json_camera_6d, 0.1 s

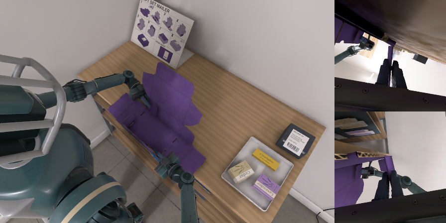R -62 194 986, -67 -45 59, -69 67 -27, 7. L -89 -35 1115, 62 74 -24, 75 -47 48, 8. Base. Camera 1811, -2 -55 -84
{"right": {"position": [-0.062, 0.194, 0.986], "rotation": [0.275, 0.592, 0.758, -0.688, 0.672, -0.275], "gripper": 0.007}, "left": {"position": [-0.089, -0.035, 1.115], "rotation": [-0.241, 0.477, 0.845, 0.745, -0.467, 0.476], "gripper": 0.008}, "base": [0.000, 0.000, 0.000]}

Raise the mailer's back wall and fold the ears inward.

{"right": {"position": [-0.058, 0.191, 0.985], "rotation": [0.213, 0.651, 0.728, -0.688, 0.629, -0.361], "gripper": 0.026}, "left": {"position": [-0.088, -0.026, 1.126], "rotation": [-0.171, 0.415, 0.894, 0.762, -0.519, 0.387], "gripper": 0.000}, "base": [0.000, 0.000, 0.000]}
